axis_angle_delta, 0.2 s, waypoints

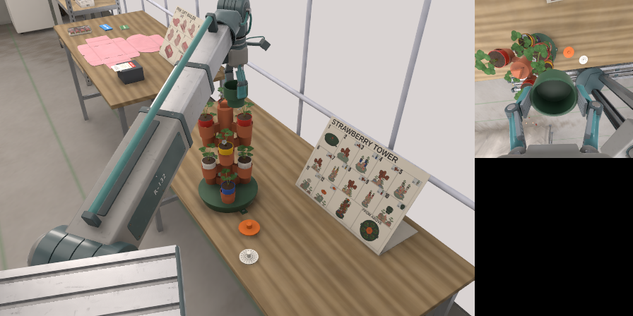R 636 -356 1186, 0 0 -100, -97 -26 0, 70. Base. Camera -430 -174 1729, 79 -14 -59, -18 -98 -2

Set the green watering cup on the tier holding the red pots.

position: 6.4 1.9 2.0; rotation: 0.29 -0.95 0.12 0.3; gripper: 6.5
base: 0.0 0.0 0.0
